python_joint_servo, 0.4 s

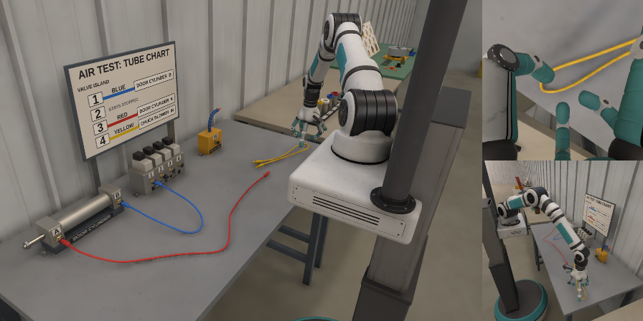R joints 58 60 74 0 45 -51, 402 -544 75, 0 0 -100, 99 -11 0, 40, tips 0 -28 133, 111 -36 131, 16 23 133, -16 23 133, -112 -36 129. Torso joints 837. Base. Camera -104 882 771, 44 -75 -49, -85 -52 3
arm.servo_j([1.009, 1.056, 1.295, -0.001, 0.793, -0.897])
arm.gripper.move(0.040)
arm.move_thumb(0.000, -0.028, 0.133)
arm.move_index(0.111, -0.036, 0.131)
arm.move_middle(0.016, 0.023, 0.133)
arm.move_ring(-0.016, 0.023, 0.133)
arm.move_little(-0.112, -0.036, 0.129)
torso.move(0.837)
base.move(0.000, 0.000, 0.000)

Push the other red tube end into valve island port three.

arm.servo_j([0.874, 0.868, 1.673, 0.002, 0.604, -0.336])
arm.gripper.move(0.041)
arm.move_index(0.113, -0.037, 0.129)
arm.move_middle(0.017, 0.023, 0.133)
